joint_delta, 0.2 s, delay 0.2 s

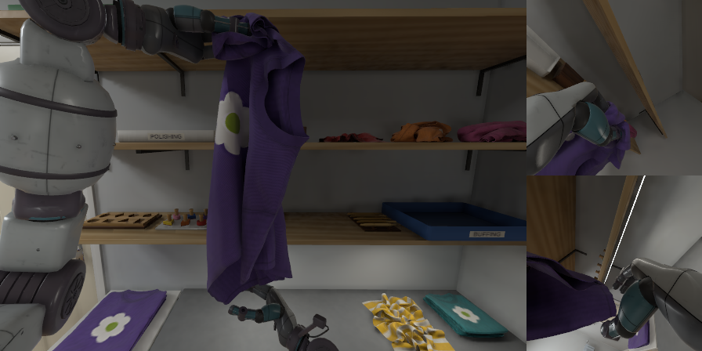R joints 33 13 -20 106 82 -30 45, 700 69 1133, 1 97 23, 100 -1 0, 76, tips 21 10 153, 30 106 155, 6 106 154. L joints 99 22 -12 108 71 -79 105, 594 36 1754, -1 -100 0, -100 1 1, 0, tips 24 -46 154, 30 -65 156, 11 -61 155. Torso joints 523. Base. Head 0 9. Camera 177 0 1557, 99 0 -15, 0 -100 0

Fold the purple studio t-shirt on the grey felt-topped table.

R519504461506444532564500t500500500i500500500m500500500 L500499499500499501500500t503459480i498529486m496513492 B500500500 E500501
